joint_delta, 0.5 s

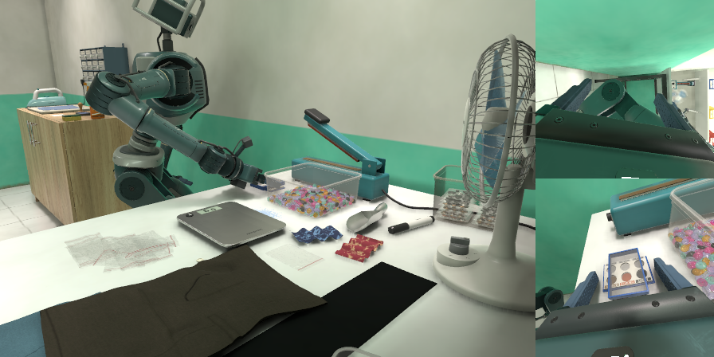R joints 91 122 -131 118 -13 25 -114, 301 -413 772, 77 45 -46, 51 -86 0, 98. L joints -10 46 -102 45 64 95 58, 78 344 513, 80 -57 -18, -8 -41 91, 110. Torso joints 286. Base. Camera 86 -1528 1103, 19 94 -27, 98 -20 -1

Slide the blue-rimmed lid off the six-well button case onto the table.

R497501504502499500503461 B500500500
